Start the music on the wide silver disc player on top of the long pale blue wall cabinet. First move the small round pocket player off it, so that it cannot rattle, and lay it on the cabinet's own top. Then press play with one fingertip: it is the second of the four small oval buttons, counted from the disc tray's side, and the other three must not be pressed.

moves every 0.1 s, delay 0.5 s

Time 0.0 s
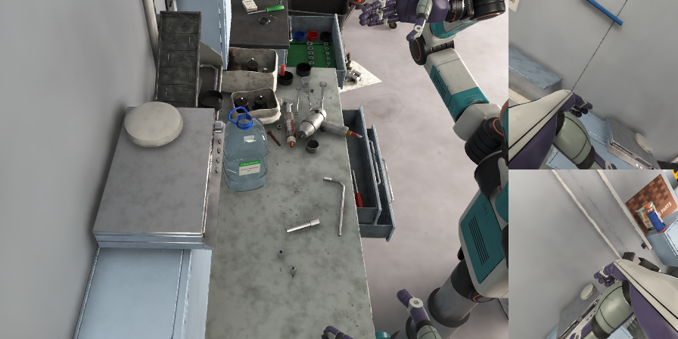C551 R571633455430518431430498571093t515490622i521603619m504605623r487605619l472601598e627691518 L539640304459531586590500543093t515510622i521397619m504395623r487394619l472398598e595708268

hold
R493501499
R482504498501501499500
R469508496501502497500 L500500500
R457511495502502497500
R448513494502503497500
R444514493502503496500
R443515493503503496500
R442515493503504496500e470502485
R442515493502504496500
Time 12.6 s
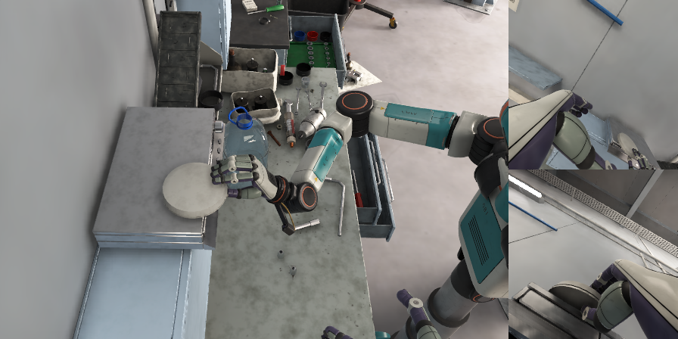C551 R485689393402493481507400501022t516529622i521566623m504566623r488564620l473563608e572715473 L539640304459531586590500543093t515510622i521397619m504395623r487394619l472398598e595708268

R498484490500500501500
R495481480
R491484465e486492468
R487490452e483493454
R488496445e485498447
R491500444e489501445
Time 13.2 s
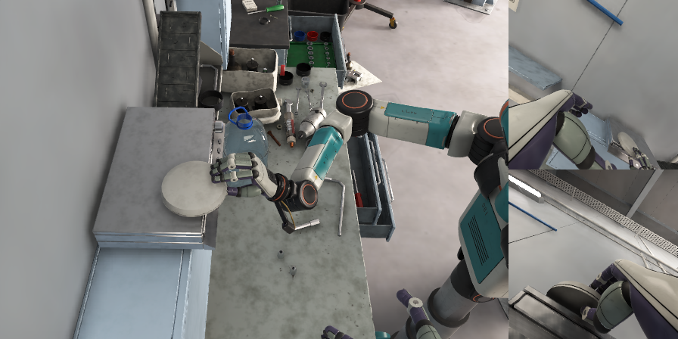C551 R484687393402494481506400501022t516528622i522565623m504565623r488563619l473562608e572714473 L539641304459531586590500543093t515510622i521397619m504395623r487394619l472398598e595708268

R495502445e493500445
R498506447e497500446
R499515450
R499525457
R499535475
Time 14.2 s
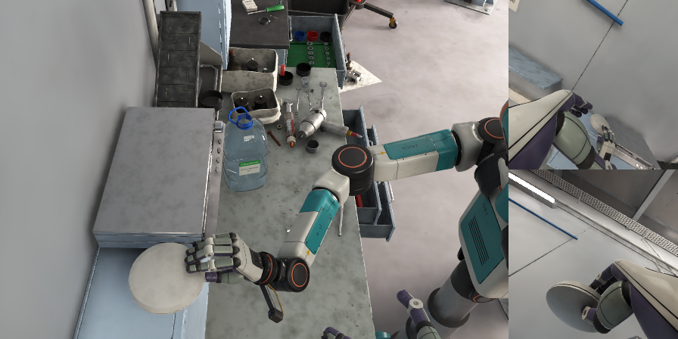C551 R476690343402493481507400501022t516528622i522565623m504565623r488563619l473562608e563714424 L539641304459531586590500543093t515510622i521397619m504395623r487394619l472398598e595708268

R501504501
hold
hold
R500500500
hold
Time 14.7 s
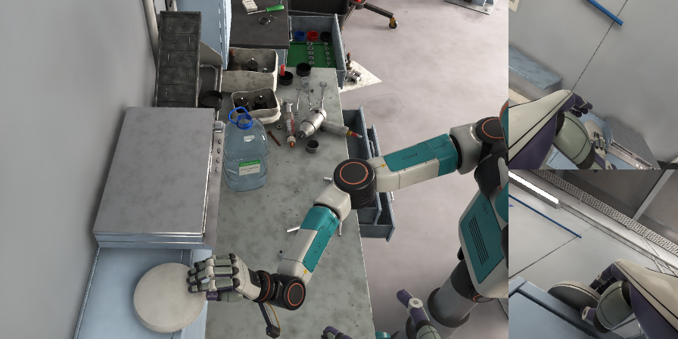C551 R476704342402493481507400501022t516528622i522565623m504565623r488563619l473562608e566722419 L539641304459531586590500543093t515510622i521397619m504395623r487394619l472398598e595708268

hold
Rt502525490i498485496m500492497r500496499
Rt500509498i499495499m500497499r500499500
Rt500499500i501500500m500501500r500501500
Ri501501500l500501500
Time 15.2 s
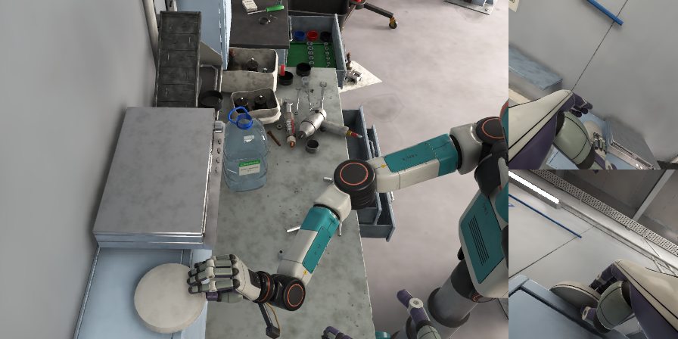C551 R475705342402493481507400501022t516528622i522565623m504566623r488564619l473562608e566722419 L539641304459531586590500543093t515510622i521397619m504395623r487394619l472398598e595708268

Rm500501500r500501500l500502500
Rt500500499i500501500m500501500r500501500l500502500
Rt500498500i500503500m500503500r500503500l500504500
Rt500494500i500507500m500506500r500507500l500509500
Rt500494500i499506500m500506500r500508500l500509500
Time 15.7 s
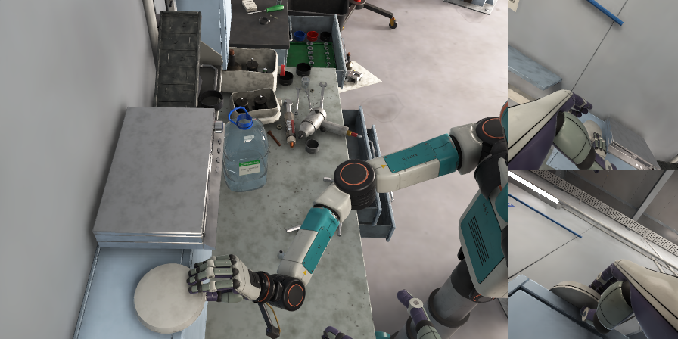C551 R475705342402493481507400501026t515526622i522567623m504567623r488565620l473562608e566722419 L539641304459531586590500543093t515510622i521397619m504395623r487394619l472398598e595708268

Rt500496500
Rt500499500l500504500
Rl500503500
Rr500501500l500503500
R506499501500500497500t500497500i500504500m500504500r500504500l500505499
R512499503501500494500
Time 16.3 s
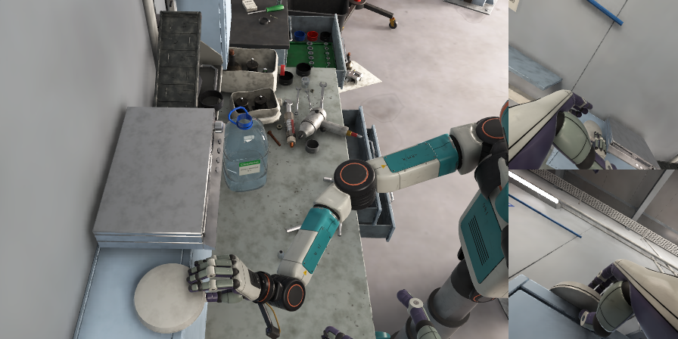C551 R475705342402493481507400501038t515521622i522574623m504574623r488573620l473572608e566722418 L539640304459531586590500543093t515510622i521397619m504395623r487394619l472398598e595708268

R518498505502500490500
R522498505502500487500
R521501503503500485500
R516505501503500484500e498497515
R510507499503500484500
R506508498503500485500
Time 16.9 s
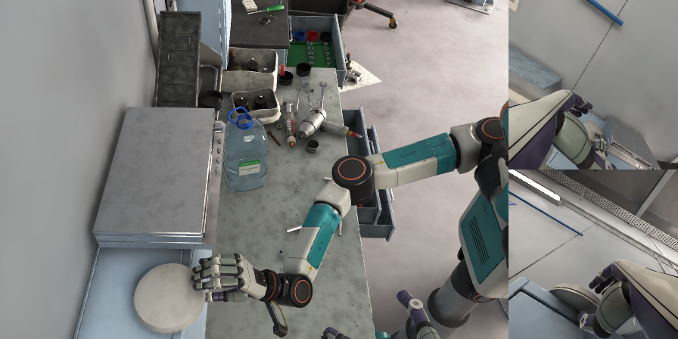C551 R479705343402500481500400500045t515518622i521577623m504578623r488578620l473579607e565722422 L539641304459530586590500543093t515510622i521397619m504395623r487394619l472398598e595708268

R505507499503500487500
R503505499502500491500
R497502499501500495500
R490500498
R483499497
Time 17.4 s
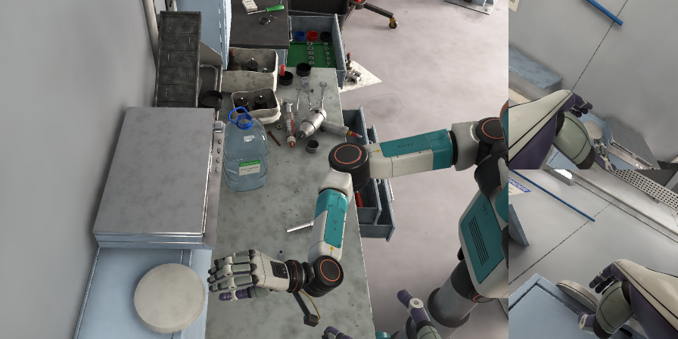C551 R487708344405526482474404496046t515517622i521578623m504578623r488578620l473580607e564722433 L539641304459531586590500543093t515510622i521397619m504395623r487394619l472398598e595708268

R480499497e499494490
R479500497e499493489
R480500497e500494489
R484500497e500494490
R488499499e499492493
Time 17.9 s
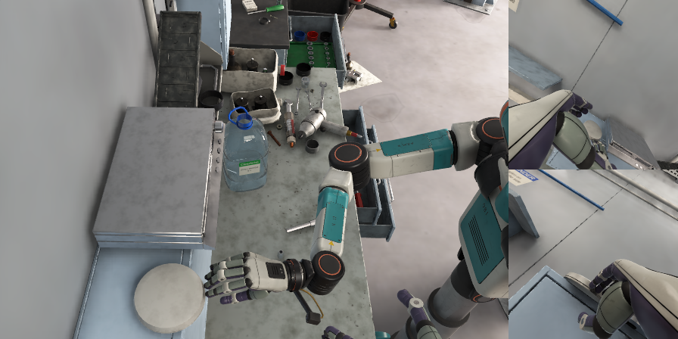C551 R486711343410541483460409493046t515517622i521578623m504578623r488578620l473580607e564721432 L539640304459531586590500543093t515510622i521397619m504395623r487394619l472398598e595708268

R493499499e499492496
R497499499e499492498
R499500500m500500499
hold
hold
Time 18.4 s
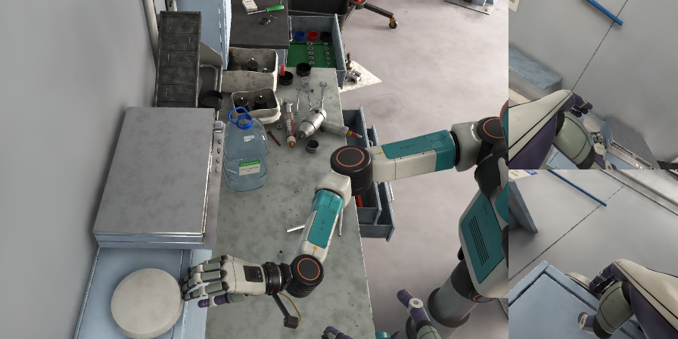C551 R476711341410541483460409493046t515517622i521578623m504578623r488578620l473580607e564718426 L539640304459531586590500543093t515510622i521397619m504395623r487394619l472398598e595708268

hold
R511496503500501499500m500500501
R523492505499502497500
R535488508498502495500e498497518
R542486512498503494500e498495520
R543484522498504492500e499496524
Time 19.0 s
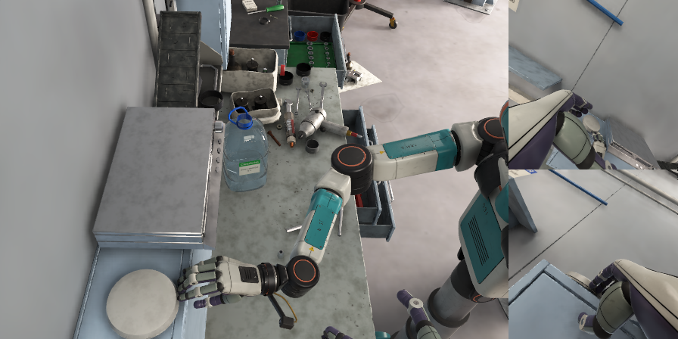C551 R473711341410541483460409493046t515517622i521578623m504578622r488578620l473580607e563715425 L539640304459531586590500543093t515510622i521397619m504395623r487394619l472398598e595708268

R540484532497506489500e500496528
R530485543496507486500e501495530
R520487551495508484500e502494533
R513489556495509484500e503492533
R510490557496508484500e505494533
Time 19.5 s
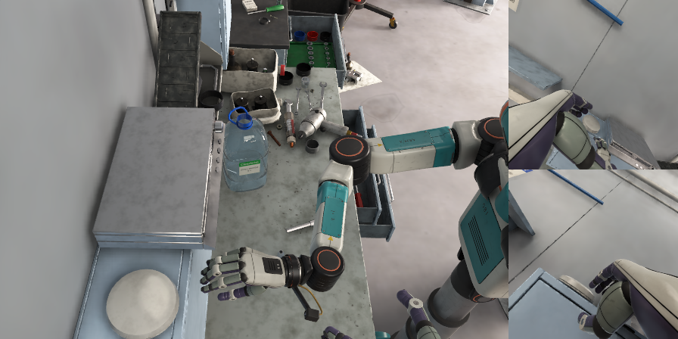C551 R488707344413546485454411496046t515517622i521578623m504578623r488578620l473580607e563714433 L539640304459530586590500543093t515510622i521397619m504395623r487394619l472398598e595708268

R509489557496508485500e507494534
R509490557495508485500e508493532
R507491557495508484500e510494533
R505494557496508484500e511495531
R499501554496508487500e512499529
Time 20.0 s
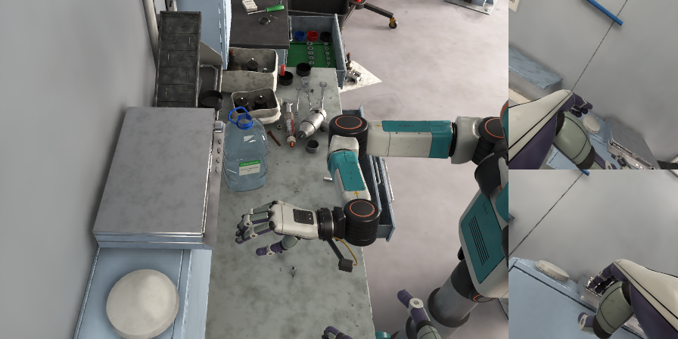C551 R503700368425566490433426511046t515517622i521578623m504578623r488578620l473580607e564711450 L539641304459531586590500543093t515510622i521397619m504395623r487394619l472398598e595708268

R493509549497506489500e513506527
R489511540498504492500e512507522
R489512529499503495500e510506517
R492510519499502497500e507504511
R495507511
